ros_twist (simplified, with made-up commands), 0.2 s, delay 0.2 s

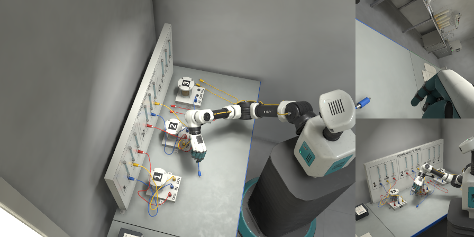R 493 -279 146, 41 24 -88, -18 97 18, 13, tips 15 27 124, 15 66 125, 6 43 75, -10 40 66, -22 40 59. Base. Camera 847 411 1762, -19 -50 -85, -93 37 -1

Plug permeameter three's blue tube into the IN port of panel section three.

twist: {linear: {x: 0.001, y: 0.003, z: 0.000}, angular: {x: 0.00, y: 0.00, z: 0.00}}
gripper: {position: 0.012}
thumb: {thumb_x: 0.000, thumb_y: 0.000, thumb_z: 0.000}
index: {index_x: 0.000, index_y: 0.000, index_z: 0.000}
middle: {middle_x: 0.000, middle_y: 0.000, middle_z: 0.000}
ring: {ring_x: 0.000, ring_y: 0.000, ring_z: 0.000}
little: {little_x: 0.000, little_y: 0.000, little_z: 0.000}
cmd_vel: {linear: {x: -0.004, y: -0.018}, angular: {z: 0.04}}
